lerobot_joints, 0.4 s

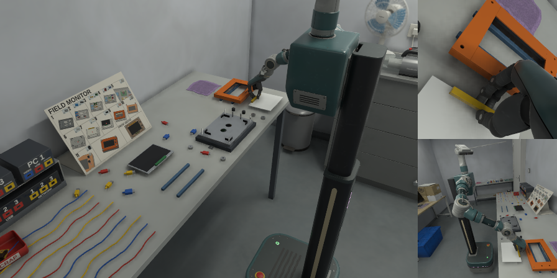R joints 27 75 -58 75 82 -28 0, 465 -507 828, -14 0 -99, 99 -2 -14, 5, tips 15 35 124, 24 55 125, 6 55 125, -10 40 60, -21 39 54. Torso joints 801. Base. Camera -195 1072 1715, 43 -70 -57, -86 -51 -2
{"j1.pos": 27.0, "j2.pos": 74.6, "j3.pos": -58.2, "j4.pos": 75.4, "j5.pos": 82.4, "j6.pos": -28.5, "j7.pos": -0.1, "grip.pos": 5, "thumb_x.pos": 15.2, "thumb_y.pos": 35.2, "thumb_z.pos": 123.7, "index_x.pos": 24.1, "index_y.pos": 54.8, "index_z.pos": 125.4, "middle_x.pos": 6.4, "middle_y.pos": 55.0, "middle_z.pos": 124.8, "ring_x.pos": -9.7, "ring_y.pos": 39.9, "ring_z.pos": 60.0, "little_x.pos": -20.8, "little_y.pos": 39.2, "little_z.pos": 54.5, "t1.pos": 801.4, "forward.pos": 0.0, "left.pos": 0.0, "turn_left.pos": 0.0}

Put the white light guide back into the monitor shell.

{"j1.pos": 28.1, "j2.pos": 78.5, "j3.pos": -57.1, "j4.pos": 80.8, "j5.pos": 81.1, "j6.pos": -31.5, "j7.pos": 3.5, "grip.pos": 0, "thumb_x.pos": 17.4, "thumb_y.pos": 55.8, "thumb_z.pos": 115.4, "index_x.pos": 21.1, "index_y.pos": 44.8, "index_z.pos": 121.0, "middle_x.pos": 5.5, "middle_y.pos": 45.1, "middle_z.pos": 120.1, "ring_x.pos": -9.7, "ring_y.pos": 41.3, "ring_z.pos": 56.8, "little_x.pos": -20.8, "little_y.pos": 39.7, "little_z.pos": 52.5, "t1.pos": 801.5, "forward.pos": 0.0, "left.pos": 0.1, "turn_left.pos": 0.0}
